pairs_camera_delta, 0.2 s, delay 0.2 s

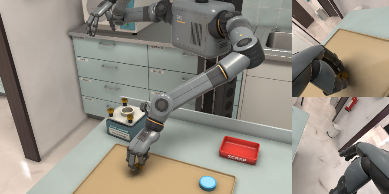R -203 -313 1362, 3 87 48, -78 32 -53, 96, tips 17 -13 122, 29 106 123, 6 107 125, -18 107 121. L -23 228 992, 4 87 50, 69 -38 61, 18, tips 16 -31 123, 25 -65 125, 6 -66 125, -14 -43 57. Base. Camera 1570, -3 -87 -49

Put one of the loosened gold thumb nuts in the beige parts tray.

R: position x=+1 y=+0 z=+1 thumb thumb_x=+0 thumb_y=+0 thumb_z=+0 | L: position x=+0 y=+11 z=+7 rotation rx=-0.2 ry=-0.2 rz=+0.2 grip=-15 thumb thumb_x=+1 thumb_y=-12 thumb_z=-4 index index_x=+0 index_y=+6 index_z=-1 middle middle_x=+0 middle_y=+7 middle_z=-3 ring ring_x=+0 ring_y=+0 ring_z=+0 | base forward=+0 left=+0 turn_left=+0.0
